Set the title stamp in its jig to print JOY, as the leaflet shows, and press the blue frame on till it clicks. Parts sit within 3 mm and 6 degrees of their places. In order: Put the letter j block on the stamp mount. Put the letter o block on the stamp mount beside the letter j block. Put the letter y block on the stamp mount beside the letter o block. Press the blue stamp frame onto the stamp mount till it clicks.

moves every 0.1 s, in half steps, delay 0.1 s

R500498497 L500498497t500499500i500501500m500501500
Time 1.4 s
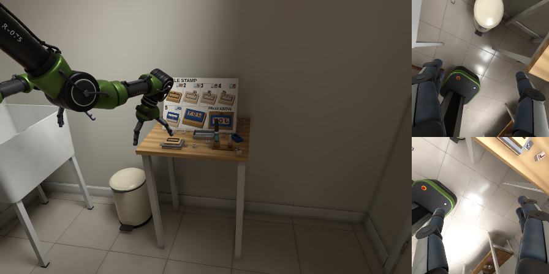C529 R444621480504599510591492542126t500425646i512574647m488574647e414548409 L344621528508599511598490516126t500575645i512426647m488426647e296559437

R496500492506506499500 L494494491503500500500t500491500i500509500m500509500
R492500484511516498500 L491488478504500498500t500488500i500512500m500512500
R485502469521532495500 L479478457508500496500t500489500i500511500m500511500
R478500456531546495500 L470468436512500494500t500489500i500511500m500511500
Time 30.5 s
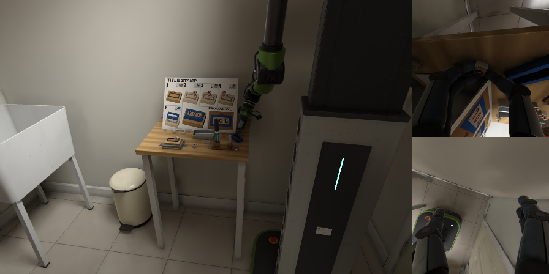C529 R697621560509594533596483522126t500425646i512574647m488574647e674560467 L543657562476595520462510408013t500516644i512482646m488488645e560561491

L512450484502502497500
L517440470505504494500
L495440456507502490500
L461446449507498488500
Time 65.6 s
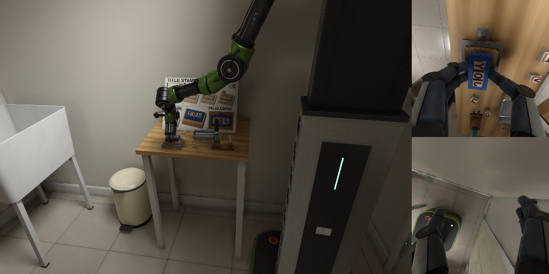C529 R697621561510594533596483522126t500425646i512574647m488574647e674560467 L456649532498600496518504598029t500520643i512474646m488474646e526555490

Lt500493498i500507499m500507499
Lt500501500i500499500m500499500
Lt500502500i500498500m500498500
Lt500502500i500497500m500496500
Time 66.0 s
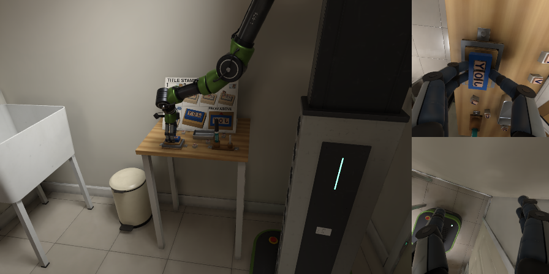C529 R697621560510594533596483522126t500425646i512574647m488574647e674560467 L455650532498600496518505598032t500522644i512474647m488474647e525555490

R501500498 Lt500503500i500496500m500496500
Lt500509501i500495500m500495500
Lt500511501
Lt500511502
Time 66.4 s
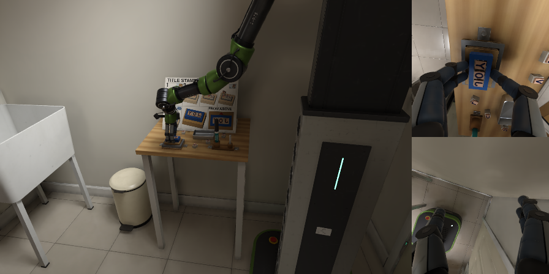C529 R697621561510594533596483522126t500425646i512574647m488574647e674560467 L456651532499600496518505598040t500526644i512470646m488469647e525555490

Lt500504501
L500496497t500500501
L500482497t500498500
L502466497
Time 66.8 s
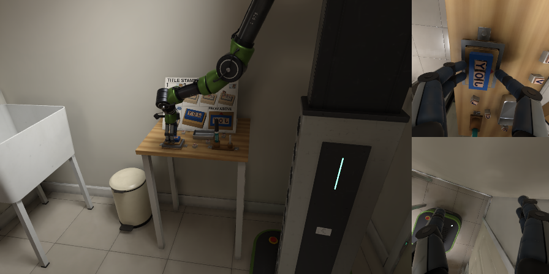C529 R697621561510594533596483522126t500425646i512574647m488574647e674560467 L456651532499600495518505598051t500535646i512468646m488467647e525555490

L510440493504502505500
L525424486507502510500t500504500i500495500m500496500
L551414471516502522500t500512500i500487500m500487500
L578418458523500529500t500514500i500485500m500485500
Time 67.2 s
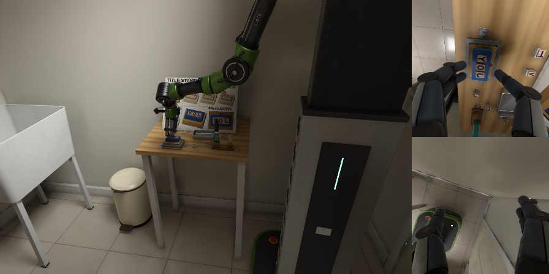C529 R697621561510594533596482522126t500425646i512574647m488574647e674560467 L457642531496600497518503598051t500535645i512467646m488467647e533558487

L588430451525500533500
L583444454522500531500
L563460465517500525500t500502500i500498500
L542474476511500518500
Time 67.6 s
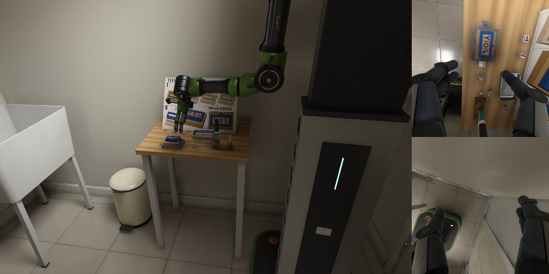C529 R697621560509594533596483522126t500425646i512574647m488574647e674560467 L470629524478597511519493598079t500548646i512452647m488453647e561562477

L521488488
hold
hold
L500500497
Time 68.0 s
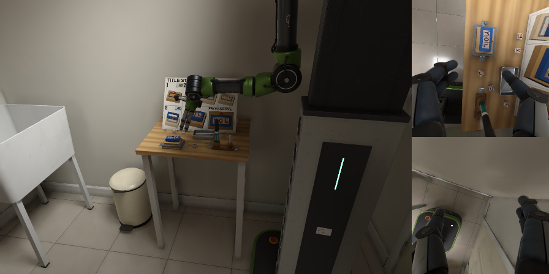C529 R697621561509594533596483522126t500425646i512574647m488574647e674560467 L476625521470594516520489597080t500549646i512452647m488452647e571561474

hold
hold
hold
hold
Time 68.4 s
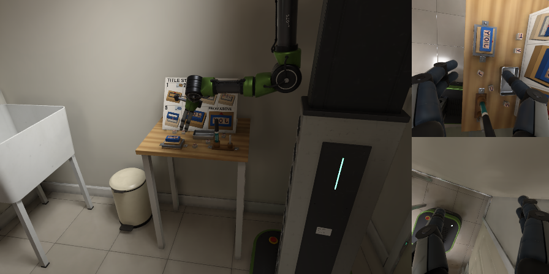C529 R697621560509594533596483522126t500425646i512574647m488574647e674560467 L476626521470594516520489597080t500549646i512452647m488452647e571561474

hold
hold
hold
hold
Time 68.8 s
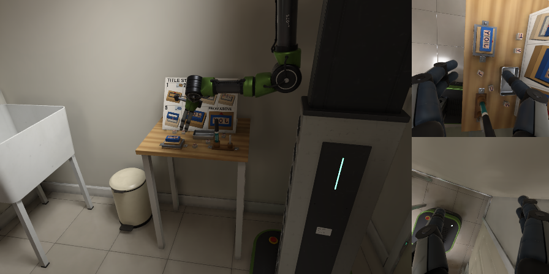C529 R697621560509594533596483522126t500425646i512574647m488574647e674560467 L476626521470594516520489597080t500549646i512452647m488452647e571561474

hold
hold
